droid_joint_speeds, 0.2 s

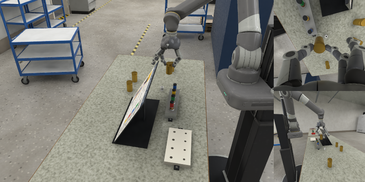R joints 102 32 79 123 -56 67 9, 397 -250 223, 0 0 -100, 88 -48 0, 34, tips 0 -30 176, 30 95 176, 0 27 178, -30 101 174. Torso joints 857. Base. Camera 584 1060 854, 1 -84 -54, -100 0 -2

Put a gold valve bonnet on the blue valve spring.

[0.00, 0.00, 0.00, 0.00, 0.00, 0.00, 0.00, 0.88, 0.000, 0.000, 0.000, 0.000, 0.000, 0.000, 0.000, 0.000, 0.000, 0.000, 0.000, 0.000, 0.000, -0.094, -0.002, 0.22]
